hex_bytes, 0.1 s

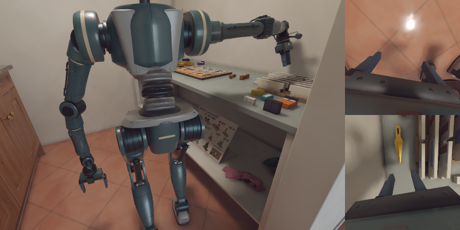R 682 180 1041, 25 94 -23, -78 5 -63, 44. L -478 789 697, -1 100 -1, 96 1 27, 110. Base. Camera 1084, -2 43 90, 100 3 0

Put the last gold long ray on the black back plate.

8008008008008008009A88008008008008008000006DE7AD7FE
